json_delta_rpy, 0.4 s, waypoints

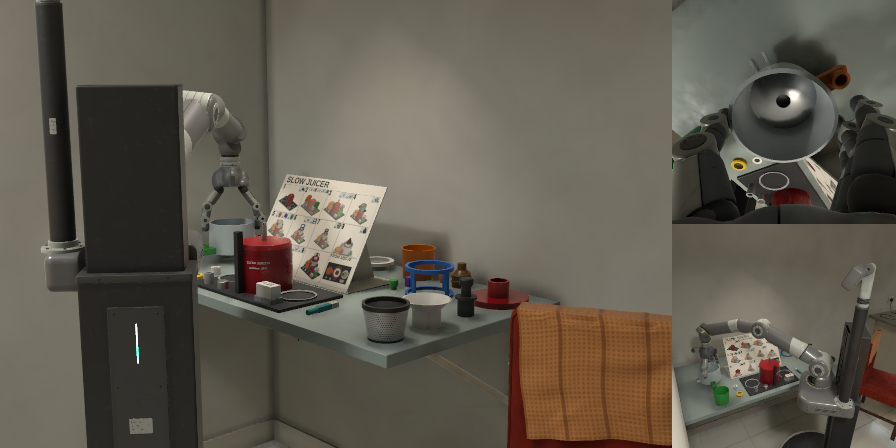R 791 -141 853, -1 0 -100, 14 -99 0, 131, tips 0 -79 177, 30 95 177, 0 75 179, -30 95 176. Base. Camera -1870 -289 1317, 98 -6 -17, -6 -100 -1

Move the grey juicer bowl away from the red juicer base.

{"arm": {"position": {"x": 0.3, "y": -0.1, "z": -16.1}, "rotation": {"roll": 0.0, "pitch": -0.6, "yaw": -0.3}, "grip": 0.76, "thumb": {"thumb_x": 0.0, "thumb_y": 28.0, "thumb_z": 3.1}, "index": {"index_x": 0.0, "index_y": -0.1, "index_z": 0.1}, "middle": {"middle_x": 0.0, "middle_y": -42.9, "middle_z": 0.2}, "ring": {"ring_x": 0.0, "ring_y": -0.5, "ring_z": -0.4}}}
